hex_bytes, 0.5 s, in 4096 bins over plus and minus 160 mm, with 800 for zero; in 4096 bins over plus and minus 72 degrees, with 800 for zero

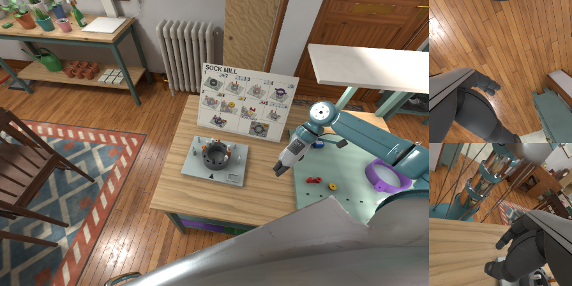R 235 566 296, -1 100 1, -79 0 -61, 16, tips 15 26 125, 15 68 125, 7 44 74. L -255 787 -476, 15 25 -96, 18 -96 -22, 96, tips 15 12 123, 21 -106 124, 4 -106 125. Base. Head -21 54. Camera 1505, 0 81 59, 100 0 0

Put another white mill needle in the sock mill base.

DEF63399D80E80745ED5C800800800800800800800800800800800800800800800000800800800800800800800800800800800800800800
